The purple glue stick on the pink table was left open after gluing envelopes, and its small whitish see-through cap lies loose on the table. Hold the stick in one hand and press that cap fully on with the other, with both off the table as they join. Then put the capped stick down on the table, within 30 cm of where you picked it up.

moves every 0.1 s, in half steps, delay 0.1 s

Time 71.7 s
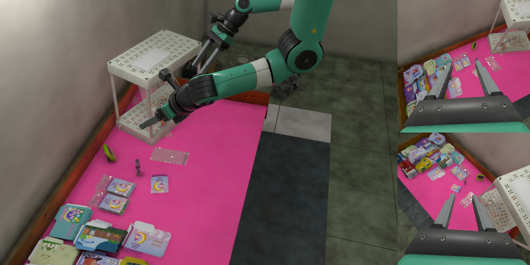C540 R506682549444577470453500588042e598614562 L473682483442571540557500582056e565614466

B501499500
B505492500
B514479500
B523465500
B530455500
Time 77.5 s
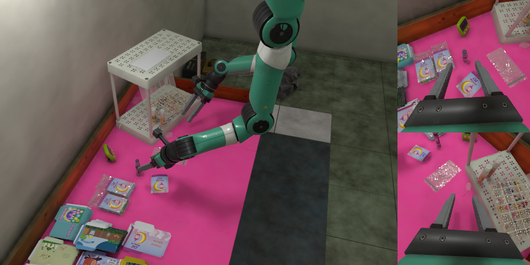C540 R494763584444577470452500588042e585693598 L461763518442571540557500582056e552693501

R500526500e504536500 L500526500e504536500
hold
hold
hold
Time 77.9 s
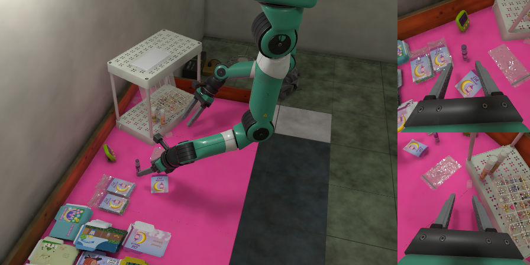C540 R494767584444577470452500588042e586699598 L462767518442571540557500582056e553700501

R498504501500500500482 L498504501500500500488
R488512499 L494510506
R476524497501500497500 L484520513
R457542496 L474534523
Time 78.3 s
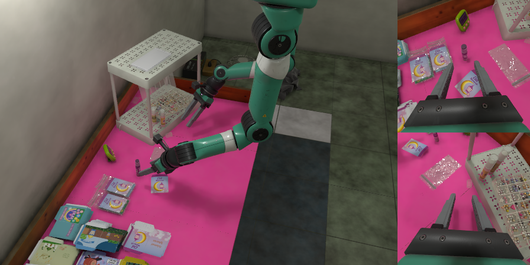C540 R493769584444577470453500588032e585700598 L461768518442571540557500582045e552700501

R443554495503498496500 L464544531
R439560492503498496500 L461548533
R445556491 L463548532
R460546490 L469538523
